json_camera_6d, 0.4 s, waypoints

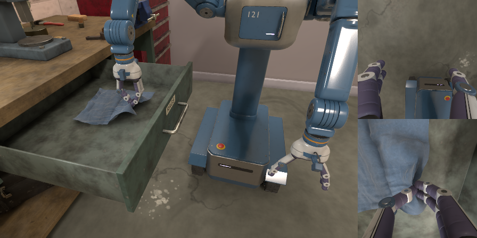R -167 -67 773, 3 81 59, 98 8 -16, 0, tips 0 -8 146, 12 3 146, -12 4 148. L 367 181 661, 1 83 55, -95 -16 25, 126, tips 0 75 145, 12 -74 147, -12 -74 147. Camera 1085, -3 -81 -59
{"right": {"position": [-0.167, -0.067, 0.773], "rotation": [0.173, -0.586, 0.792, 0.984, 0.078, -0.157], "gripper": 0.000, "thumb": [0.000, -0.008, 0.146], "index": [0.012, 0.003, 0.146], "middle": [-0.012, 0.004, 0.148]}, "left": {"position": [0.367, 0.181, 0.661], "rotation": [-0.297, 0.530, -0.794, -0.955, -0.160, 0.250], "gripper": 0.126, "thumb": [0.000, 0.075, 0.145], "index": [0.012, -0.074, 0.147], "middle": [-0.012, -0.074, 0.147]}}

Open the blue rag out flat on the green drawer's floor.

{"right": {"position": [-0.213, -0.085, 0.773], "rotation": [0.329, -0.563, 0.758, 0.944, 0.169, -0.284], "gripper": 0.000, "thumb": [0.000, 0.004, 0.140], "index": [0.012, -0.006, 0.142], "middle": [-0.012, -0.008, 0.142]}, "left": {"position": [0.367, 0.181, 0.661], "rotation": [-0.296, 0.530, -0.795, -0.955, -0.158, 0.251], "gripper": 0.126, "thumb": [0.000, 0.075, 0.145], "index": [0.012, -0.074, 0.147], "middle": [-0.012, -0.074, 0.147]}}
